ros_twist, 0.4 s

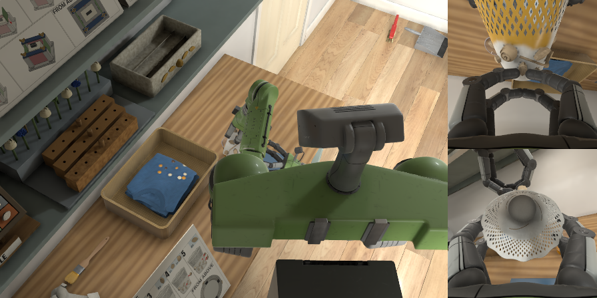R 562 89 198, 33 93 14, 92 -29 -28, 112, tips 18 -64 147, 18 64 147, -18 64 147, -18 -62 147. L 596 185 268, 14 33 -94, -93 37 0, 7, tips 18 12 131, 18 -12 131, -18 -5 130, -18 6 130. Base. Camera -527 263 1606, 62 -3 -78, 0 -100 3

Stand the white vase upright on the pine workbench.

right_twist: {linear: {x: 0.000, y: 0.000, z: 0.000}, angular: {x: 0.00, y: 0.00, z: 0.00}}
right_gripper: {position: 0.097}
right_thumb: {thumb_x: 0.000, thumb_y: 0.000, thumb_z: 0.000}
right_index: {index_x: 0.000, index_y: 0.000, index_z: 0.000}
right_middle: {middle_x: 0.000, middle_y: 0.000, middle_z: 0.000}
right_ring: {ring_x: 0.000, ring_y: 0.000, ring_z: 0.000}
left_twist: {linear: {x: 0.000, y: 0.000, z: 0.007}, angular: {x: 0.00, y: 0.00, z: 0.00}}
left_gripper: {position: 0.012}
left_thumb: {thumb_x: 0.000, thumb_y: 0.014, thumb_z: 0.007}
left_index: {index_x: 0.000, index_y: -0.023, index_z: 0.009}
left_middle: {middle_x: 0.000, middle_y: -0.019, middle_z: 0.009}
left_ring: {ring_x: 0.000, ring_y: 0.017, ring_z: 0.006}
cmd_vel: {linear: {x: 0.000, y: 0.000}, angular: {z: 0.000}}
